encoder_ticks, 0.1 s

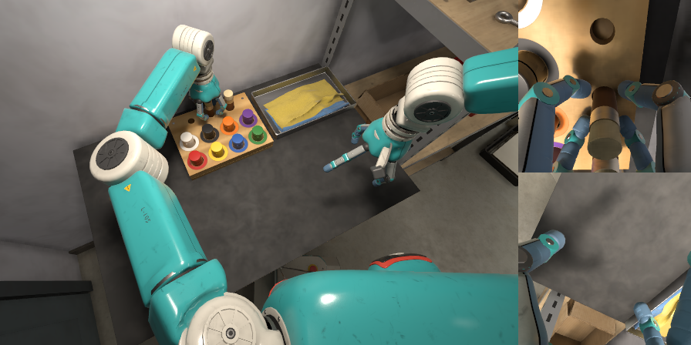R joints 137 26 -115 101 138 -54 55, 370 1 171, 1 0 -100, 95 30 1, 92, tips 0 -53 123, 96 0 108, 0 52 123, -96 0 109. L joints 65 52 -49 63 -105 94 92, 581 382 56, 1 -1 -100, 31 95 -1, 38, tips 0 26 123, 26 0 123, 0 -26 123, -26 0 123. Torso joints 398. Base. Camera 122 248 642, 41 -3 -91, 2 -100 4
3610,2345,737,3197,3623,1434,2670,92,0,-53,123,96,0,108,0,52,123,-96,0,109,2793,2636,1495,2765,857,3122,3099,38,0,26,123,26,0,123,0,-26,123,-26,0,123,398,0,0,2048

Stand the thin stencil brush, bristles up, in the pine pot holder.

3610,2345,737,3197,3623,1434,2670,92,0,-53,123,96,0,109,0,53,123,-97,0,108,2798,2639,1497,2770,860,3129,3102,39,0,25,123,26,0,123,0,-26,123,-26,0,123,398,0,0,2048
